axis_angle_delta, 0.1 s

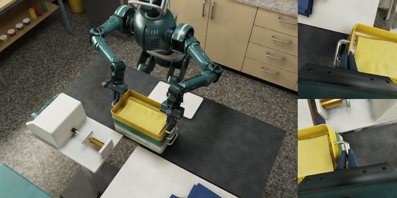R 571 70 169, 34 1 -94, 0 -100 -1, 7. L 576 407 178, 35 0 -94, -1 -100 -1, 3. Base. Camera 1308 813 1420, -52 -36 -77, -52 85 -6

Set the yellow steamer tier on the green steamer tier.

right position: 0.0 -0.1 -0.4; rotation: -0.56 -0.83 0.03 0.3; gripper: 0.0
left position: 0.0 0.1 -0.5; rotation: 0.42 0.00 0.91 1.0; gripper: 0.0
base: 0.0 0.0 0.0
